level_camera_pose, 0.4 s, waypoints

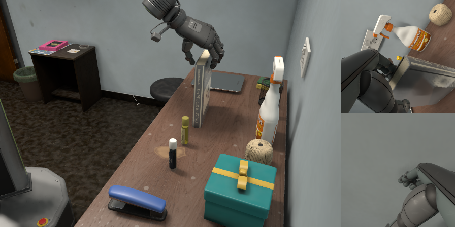R -765 264 196, 78 14 -61, -61 -3 -79, 114, tips 18 -13 147, 25 124 148, 5 125 149, -15 125 145, -33 123 122. L 104 359 908, 17 88 44, -94 1 34, 52, tips 19 -22 148, 25 -92 149, 5 -92 149, -15 -90 145, -33 -91 130. Camera 574, 0 53 85, 100 0 0
R309566299578514439439497421114t500500500i500500500m500500500r500500500l500500500 L526590477517588544406501534052t500500500i500500500m500500500r500500500l500500500

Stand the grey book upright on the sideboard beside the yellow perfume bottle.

L524577476517588544406501534060t500505500i500498500m500497500r500495500l500494500
